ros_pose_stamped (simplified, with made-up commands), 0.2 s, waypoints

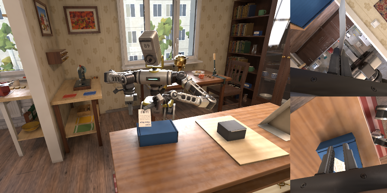R 527 -49 191, 0 0 -100, -96 -29 0, 20. L 471 30 192, 59 -76 -28, 57 15 81, 0. Base. Camera 1379 296 636, -90 -26 -36, -26 96 -4
right_pose: {position: {x: 0.5274, y: -0.0487, z: 0.1914}, orientation: {x: 0.803, y: -0.597, z: 0.000, w: 0.000}}
right_gripper: {position: 0.0197}
left_pose: {position: {x: 0.4714, y: 0.0296, z: 0.1921}, orientation: {x: 0.650, y: 0.464, z: 0.028, w: 0.601}}
left_gripper: {position: 0.0003}
base: {forward: 0.0000, left: 0.0000, turn_left: 0.000}

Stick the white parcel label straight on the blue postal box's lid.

right_pose: {position: {x: 0.5274, y: -0.0488, z: 0.1914}, orientation: {x: 0.803, y: -0.597, z: 0.000, w: 0.000}}
left_pose: {position: {x: 0.4714, y: 0.0295, z: 0.1921}, orientation: {x: 0.650, y: 0.464, z: 0.028, w: 0.601}}
base: {forward: 0.0000, left: 0.0000, turn_left: 0.020}
